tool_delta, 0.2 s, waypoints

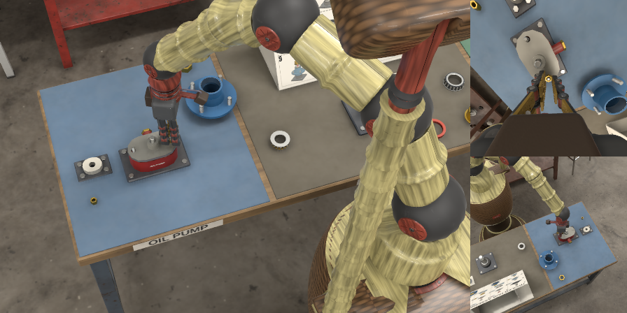R -142 1435 985, 0 100 0, 12 0 99, 13. Camera 1517, 1 84 54, 100 -1 0

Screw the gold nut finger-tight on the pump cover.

R501499500500500543487
